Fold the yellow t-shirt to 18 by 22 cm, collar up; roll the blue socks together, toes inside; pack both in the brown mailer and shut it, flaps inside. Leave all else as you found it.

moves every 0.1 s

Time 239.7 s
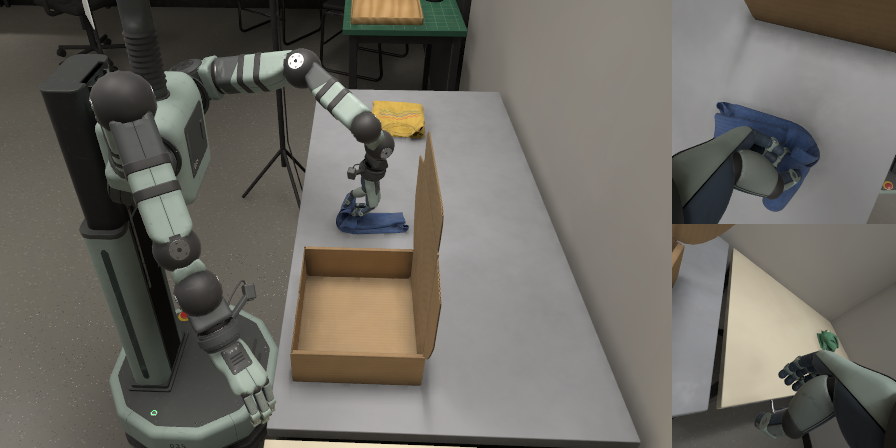C539 R467695383500600500566501425050t513508604i517570605m503571605r489571602e423594439 L509716538431567526438426525005t514468604i518451605m504451605r489455603e480638567

L499500501505499513500e491521458
L499500500504499512500
L498499502504499511500
L498499502503499509500e496514490
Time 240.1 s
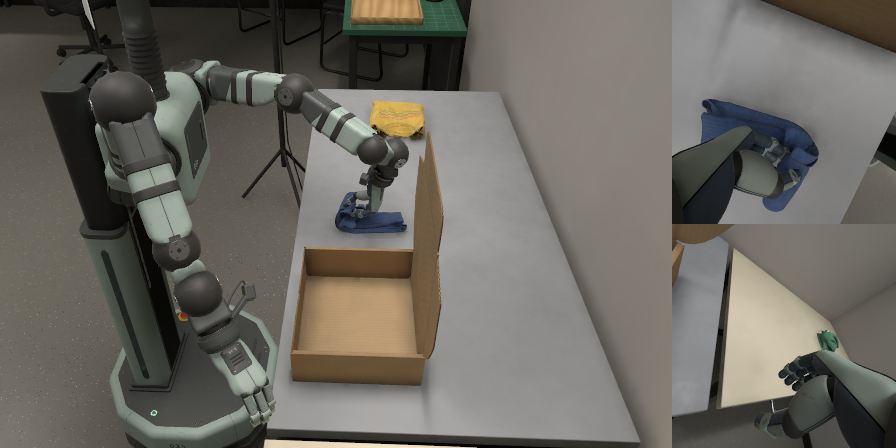C539 R467695383500600501566501425050t513508604i517570605m503571605r489571602e422594440 L509716538418549530454413518005t514468604i518451604m504451605r489455603e476647553

L497500502503499508500e500508498
L497500503502499505500
hold
L498499501500500500500
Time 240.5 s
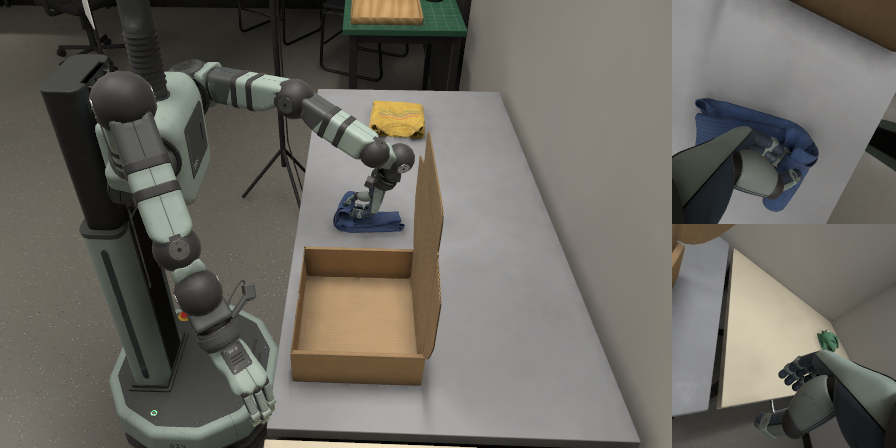C539 R467695383500600501566501425050t513508604i517570605m503571605r489571602e422594440 L508716539415542531461409515005t514468604i518451604m504451605r489455603e476649552

hold
hold
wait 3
L499501502
L499503502500499500500
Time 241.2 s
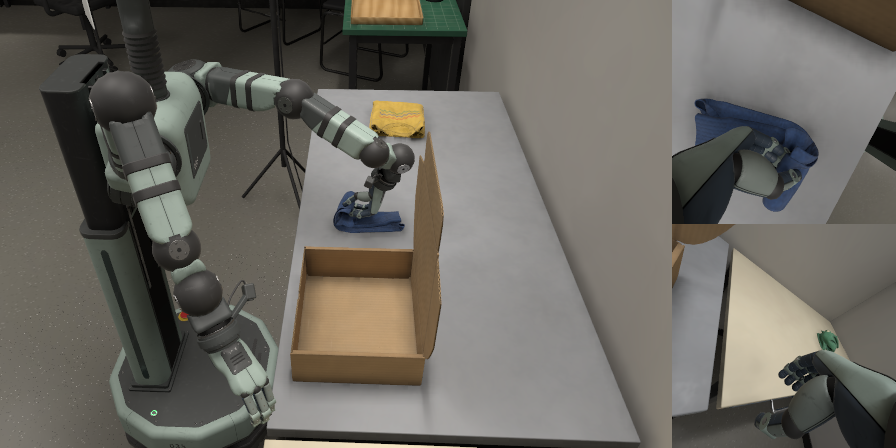C539 R467695383500600501566501425050t513508604i517570605m503571605r489571602e422594440 L508716539415542531461409515005t514468604i518451604m504451605r489455603e476649552

L499504501
L500503501500499499500
L502502501500498498500
L503502500499498497500
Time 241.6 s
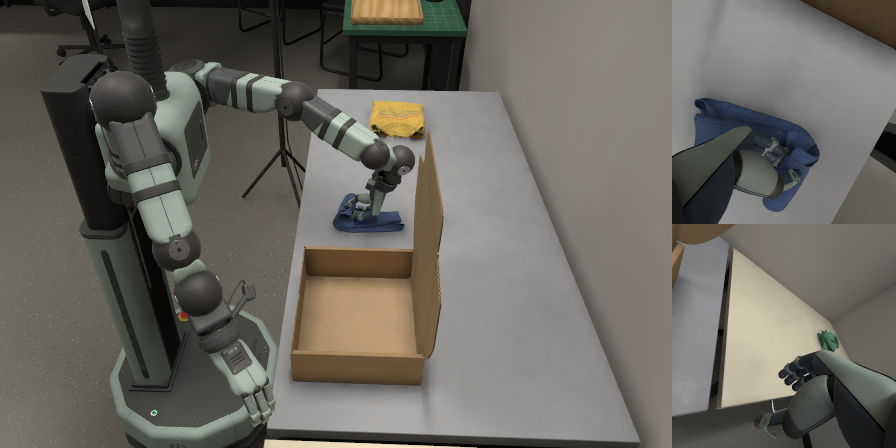C539 R467695383500600501566501425050t513508604i517570605m503571605r489571602e422594440 L509718538414543529459410514005t514468604i518451604m504451605r489455603e476650553

L503503500499499497500
L503503500499499496500
L503502501498499494500
L502500501497498492500
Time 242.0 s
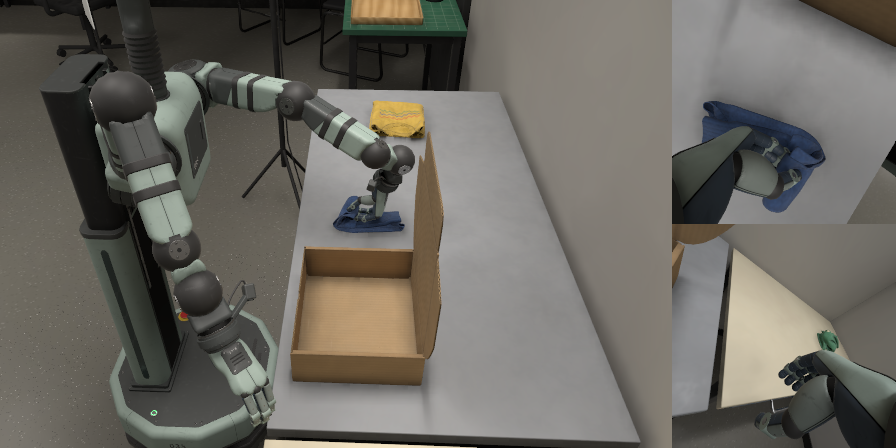C539 R467695383500600501566501425050t513508604i517570605m503571605r489571602e422594440 L512720538417549527453413515005t514468604i518451604m504451605r489455603e477650554

L501500501497498491500
L501500501498499491500
L501501501498499491500
L501501501497499492500
